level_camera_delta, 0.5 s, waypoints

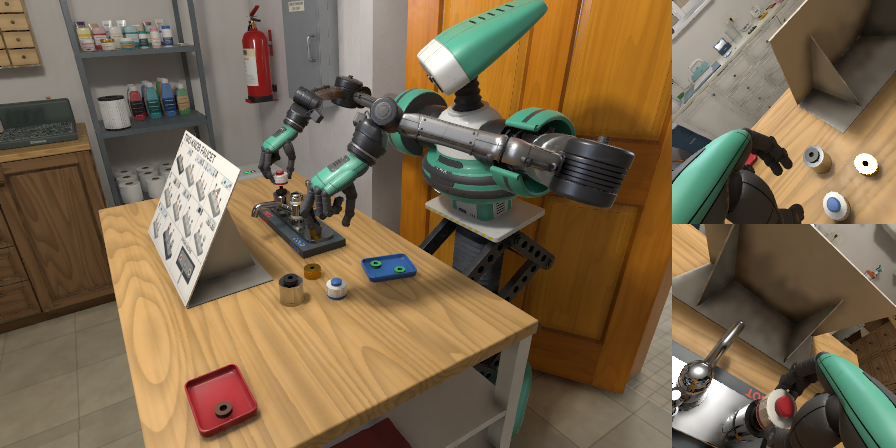R -170 389 1146, 0 100 0, -90 0 -44, 31, tips 16 22 124, 23 70 126, 5 67 125, -10 43 56, -22 41 51. L -20 347 739, 0 100 0, 97 0 26, 40, tips 15 -19 124, 24 -74 125, 7 -74 125, -10 -40 66, -21 -39 59. Base. Camera 519, -1 43 90, 100 3 0

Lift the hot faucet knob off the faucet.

R462490549499514500485t504539485i497478493m500483493r500500500l501499501 L500500500t500500500i500499500m500500500r500500500l500501500 B500500500
